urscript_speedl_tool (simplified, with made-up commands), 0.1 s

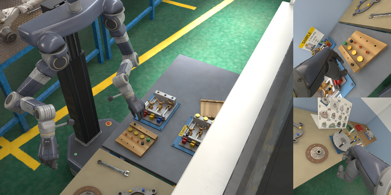R -415 1136 723, 0 100 0, 8 0 -100, 10, tips 18 29 106, 18 65 108, 6 43 74, -10 40 66, -21 39 59. L -75 1278 1108, 7 100 6, -68 1 73, 12, tips 15 -28 124, 15 -66 125, 7 -44 75, -10 -40 66, -21 -40 60. Base. Camera 1358, -1 71 70, 100 2 0

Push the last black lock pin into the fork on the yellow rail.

right: speedl(in_tool([0.000, 0.000, 0.000, 0.00, 0.00, 0.00]), a=5)
right: rq_move(227)
right: set_thumb([0.000, 0.000, 0.000])
right: set_index([0.000, 0.000, 0.000])
right: set_middle([0.000, 0.000, 0.000])
right: set_ring([0.000, 0.000, 0.000])
right: set_little([0.000, 0.000, 0.000])
left: speedl(in_tool([0.045, -0.014, 0.031, -0.02, -0.01, 0.04]), a=5)
left: rq_move(225)
left: set_thumb([0.000, 0.000, 0.000])
left: set_index([0.000, 0.000, 0.000])
left: set_middle([0.000, 0.000, 0.000])
left: set_ring([0.000, 0.000, 0.000])
left: set_little([0.000, 0.000, 0.000])
set_base([0.000, 0.000, 0.00])
